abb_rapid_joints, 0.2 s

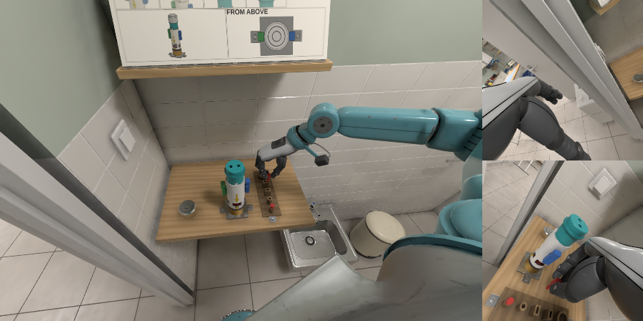R joints 71 81 -78 121 91 -46 -17, 405 -285 179, 0 0 -100, 61 79 0, 6, tips 15 33 125, 21 55 126, 4 53 125. L joints 132 72 -60 131 111 -113 63, 284 293 509, 0 0 -100, -100 0 0, 96, tips 15 12 123, 21 -106 124, 4 -106 125. Torso joints 346. Base. Head -28 45. Camera 126 -39 604, 62 -33 -71, -47 -88 0
T_ROB_R: MoveAbsJ [70.6,80.8,-77.6,120.7,91.0,-45.6,-17.2], vmax, fine, tool0;
T_ROB_R: g_MoveTo 5.8;
T_ROB_R: Set_thumb [14.6,33.2,124.6];
T_ROB_R: Set_index [21.3,54.7,126.4];
T_ROB_R: Set_middle [4.2,53.2,125.1];
T_ROB_L: MoveAbsJ [132.5,72.3,-59.5,130.8,111.0,-112.6,62.7], vmax, fine, tool0;
T_ROB_L: g_MoveTo 96.0;
T_ROB_L: Set_thumb [15.2,12.0,123.1];
T_ROB_L: Set_index [21.2,-105.7,124.2];
T_ROB_L: Set_middle [4.1,-106.2,125.3];
Set_torso [346.3];
Set_base [0.0,0.0,0.0];
Set_head [-28.3,45.2];

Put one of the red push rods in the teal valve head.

T_ROB_R: MoveAbsJ [76.0,79.1,-72.9,125.0,87.4,-53.3,-1.9], vmax, fine, tool0;
T_ROB_R: g_MoveTo 0.0;
T_ROB_R: Set_thumb [17.6,45.7,120.6];
T_ROB_R: Set_index [20.3,44.2,122.4];
T_ROB_R: Set_middle [4.4,51.3,124.2];
Set_base [0.1,-0.1,0.0];
Set_head [-28.2,45.1];
